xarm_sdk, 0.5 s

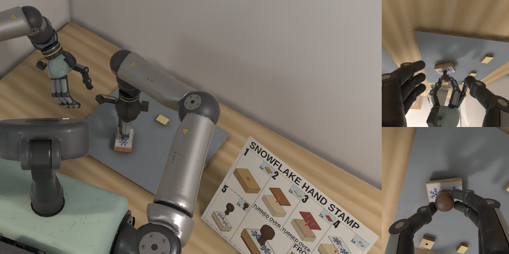R 567 21 83, -1 0 -100, 97 25 -1, 25, tips 0 -22 144, 23 18 145, 0 21 146, -23 77 145. L 589 185 144, -10 -56 -82, 98 -19 1, 68, tips 0 44 145, 23 -42 147, 0 -42 146, -23 -42 147. Base. Camera -543 -383 1603, 61 12 -78, 32 -94 10
right.set_servo_cartesian([566.6, 21.4, 82.7, -179.6, -0.2, 104.6])
right.set_gripper_position(170)
right.move_thumb(0.0, -21.9, 144.4)
right.move_index(23.0, 17.5, 145.3)
right.move_middle(0.0, 21.1, 146.3)
right.move_ring(-23.0, 77.4, 145.0)
left.set_servo_cartesian([589.2, 184.9, 144.2, 179.6, 34.5, 78.7])
left.set_gripper_position(459)
left.move_thumb(0.0, 43.8, 144.9)
left.move_index(23.0, -42.2, 146.5)
left.move_middle(0.0, -41.9, 146.3)
left.move_ring(-23.0, -42.0, 146.5)
base.move(0.0, 0.0, 0.0)

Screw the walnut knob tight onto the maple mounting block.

right.set_servo_cartesian([568.3, 21.6, 81.9, -179.5, -0.1, 107.2])
right.set_gripper_position(325)
right.move_thumb(0.0, -35.2, 144.5)
right.move_index(23.0, 30.4, 146.3)
right.move_middle(0.0, 30.3, 146.3)
right.move_ring(-23.0, 94.5, 135.5)
left.set_servo_cartesian([589.2, 184.9, 144.3, 179.6, 34.5, 78.7])
left.set_gripper_position(457)
left.move_thumb(0.0, 44.1, 145.2)
left.move_index(23.0, -42.3, 146.3)
left.move_middle(0.0, -41.7, 146.2)
left.move_ring(-23.0, -42.2, 146.3)
base.move(0.1, 0.1, 0.0)
